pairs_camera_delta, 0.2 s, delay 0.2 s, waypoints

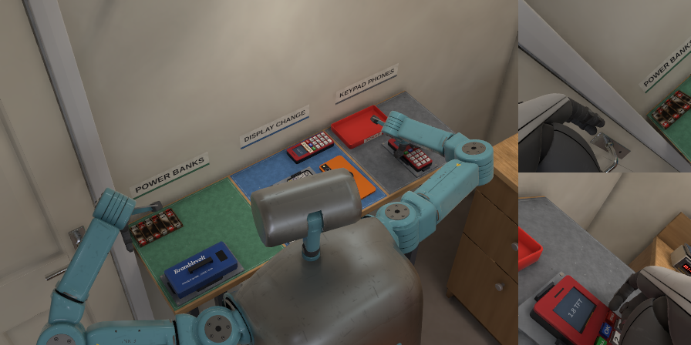R 465 -66 2097, -1 61 79, 84 -42 33, 34, tips 15 14 108, 16 81 108, 6 45 63. L -322 131 1552, 4 67 74, 53 62 -58, 96, tips 15 12 123, 21 -106 124, 4 -106 125. Base. Camera 1551, -4 -67 -74

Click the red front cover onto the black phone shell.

R: position x=+1 y=+6 z=+6 rotation rx=-0.9 ry=+0.5 rz=-0.5 grip=-16 thumb thumb_x=+0 thumb_y=+4 thumb_z=+0 index index_x=+0 index_y=-6 index_z=+0 middle middle_x=+0 middle_y=-1 middle_z=+4 | L: position x=+2 y=-3 z=+2 rotation rx=-0.1 ry=-0.1 rz=+0.1 | base forward=+0 left=+0 turn_left=+0.0
